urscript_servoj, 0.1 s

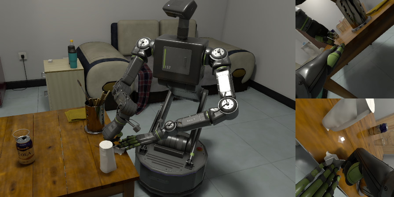R joints 47 8 -43 70 7 -107 56, 539 -158 583, -37 -13 -92, 80 -55 -24, 0, tips 21 44 80, 17 48 125, 6 44 74, -10 40 66, -22 39 60. L joints 56 24 -99 86 -6 -15 71, 473 -66 521, 23 -33 -91, -52 75 -40, 27, tips 55 -104 74, 27 -143 97, 4 -150 106, -18 -145 98, -40 -123 85. Torso joints 195. Camera 1427 360 1323, -84 -33 -43, -39 92 5
servoj([0.8205, 0.1432, -0.7524, 1.2190, 0.1182, -1.8720, 0.9744]) # right
rq_move(255) # right
set_thumb([0.021, 0.044, 0.080]) # right
set_index([0.017, 0.048, 0.125]) # right
set_middle([0.006, 0.044, 0.074]) # right
set_ring([-0.010, 0.040, 0.066]) # right
set_little([-0.022, 0.039, 0.060]) # right
servoj([0.9712, 0.4221, -1.7293, 1.5023, -0.1053, -0.2694, 1.2365]) # left
rq_move(182) # left
set_thumb([0.055, -0.104, 0.074]) # left
set_index([0.027, -0.143, 0.097]) # left
set_middle([0.004, -0.150, 0.106]) # left
set_ring([-0.018, -0.145, 0.098]) # left
set_little([-0.040, -0.123, 0.085]) # left
set_torso([0.195])

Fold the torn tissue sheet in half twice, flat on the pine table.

servoj([0.8192, 0.1407, -0.7536, 1.2088, 0.1165, -1.8629, 0.9753]) # right
set_middle([0.006, 0.043, 0.075]) # right
set_ring([-0.010, 0.040, 0.067]) # right
set_little([-0.023, 0.038, 0.060]) # right
servoj([0.9710, 0.4195, -1.7333, 1.4962, -0.1027, -0.2681, 1.2356]) # left
rq_move(179) # left
set_middle([0.004, -0.155, 0.098]) # left
set_ring([-0.018, -0.144, 0.098]) # left
